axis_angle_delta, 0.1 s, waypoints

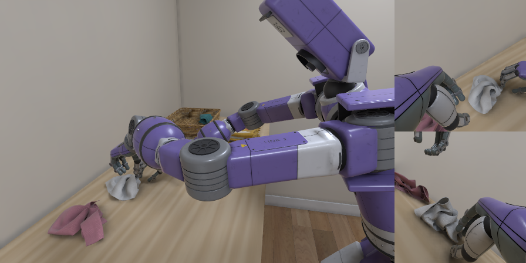R 743 -142 830, 53 31 -79, 68 40 61, 27, tips 15 26 124, 21 68 125, 4 68 125, -12 68 122. L 698 34 953, 5 -26 -96, -98 18 -10, 24, tips 15 -27 124, 21 -66 125, 4 -67 125, -12 -67 122. Base. Camera 252 730 1333, 27 -91 -30, -96 -28 -3

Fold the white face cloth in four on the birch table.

right position: 0.0 0.0 0.1; rotation: 0.02 0.12 -0.99 0.2; gripper: 2.7; thumb: 0.0 0.1 0.0; ring: 0.0 -0.1 0.0
left position: 0.1 0.0 -0.1; rotation: 0.58 0.82 -0.03 0.5; gripper: 2.5; thumb: 0.0 0.1 0.0; index: 0.0 0.0 0.0; middle: 0.0 0.0 0.0; ring: 0.0 0.0 0.0
base: 0.0 -0.1 0.0
